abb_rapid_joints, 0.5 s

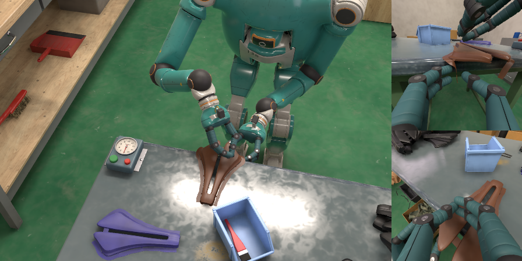R joints 60 32 -18 115 37 -73 98, 598 -39 52, 61 54 -59, 66 -75 0, 0, tips 0 -5 145, 12 3 146, -12 3 146. L joints 26 -8 -23 105 -52 -22 129, 551 -15 -26, 97 -22 -6, -22 -97 0, 17, tips 0 18 146, 12 -16 146, -12 -17 146. Torso joints 323. Camera 1410 85 1089, -63 -18 -75, -25 97 -2
T_ROB_R: MoveAbsJ [60.4,31.7,-17.6,115.5,37.2,-72.8,98.2], vmax, fine, tool0;
T_ROB_R: g_MoveTo 0.0;
T_ROB_R: Set_thumb [0.0,-4.8,144.7];
T_ROB_R: Set_index [11.5,3.2,146.1];
T_ROB_R: Set_middle [-11.5,3.2,146.2];
T_ROB_L: MoveAbsJ [26.0,-7.6,-22.7,105.4,-51.8,-21.6,128.8], vmax, fine, tool0;
T_ROB_L: g_MoveTo 17.2;
T_ROB_L: Set_thumb [0.0,17.8,145.6];
T_ROB_L: Set_index [11.5,-16.4,146.5];
T_ROB_L: Set_middle [-11.5,-16.5,146.5];
Set_torso [323.4];

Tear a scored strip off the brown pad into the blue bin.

T_ROB_R: MoveAbsJ [59.6,31.5,-17.9,115.0,36.7,-71.7,97.7], vmax, fine, tool0;
T_ROB_R: Set_thumb [0.0,-3.6,144.3];
T_ROB_R: Set_index [11.5,1.6,145.6];
T_ROB_R: Set_middle [-11.5,1.6,145.6];
T_ROB_L: MoveAbsJ [26.2,-7.4,-23.0,105.9,-51.2,-22.3,128.2], vmax, fine, tool0;
T_ROB_L: g_MoveTo 7.1;
T_ROB_L: Set_thumb [0.0,13.3,145.6];
T_ROB_L: Set_index [11.5,-12.0,146.5];
T_ROB_L: Set_middle [-11.5,-12.0,146.5];
